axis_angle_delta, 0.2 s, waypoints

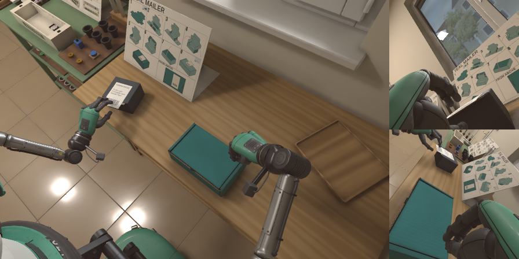R 546 -95 157, 3 17 -98, 16 97 18, 0, tips 15 42 124, 24 50 125, 6 51 125, -10 41 60, -21 41 55. L 442 428 77, 83 28 -47, -45 -16 -88, 32, tips 15 -23 124, 24 -70 125, 6 -70 125, -10 -40 66, -21 -39 60. Base. Camera 267 -259 870, 33 39 -86, 65 -75 -9

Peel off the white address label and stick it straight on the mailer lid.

right position: 0.0 0.0 0.0; thumb: 0.0 0.3 -0.1; index: 0.0 -0.2 -0.1; middle: 0.0 -0.1 0.0; ring: 0.0 0.0 0.0; little: 0.1 0.0 -0.1
left position: 1.6 0.6 0.0; rotation: 0.08 0.84 0.53 0.2; gripper: 3.1; thumb: 0.0 0.0 0.0; ring: 0.0 0.0 0.0; little: 0.0 0.0 0.0
base: 0.0 0.0 0.0
